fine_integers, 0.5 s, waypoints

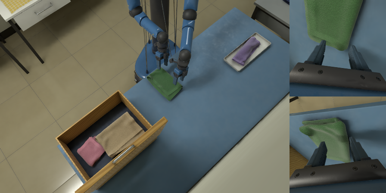R 483 -38 897, 42 -6 -91, -55 78 -30, 60. L 622 60 898, 27 -18 -95, -55 78 -31, 60. Base. Camera 1457 -133 2425, -44 -3 -90, 7 99 -7
48278,-3822,89688,-8909,25897,-2737,5983,62217,5950,89792,-9022,27644,-3799,6012,0,0,0

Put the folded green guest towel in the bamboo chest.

47872,-3197,89560,-8921,25934,-2630,5983,61789,6509,89541,-9022,27698,-3706,6012,-8,12,2
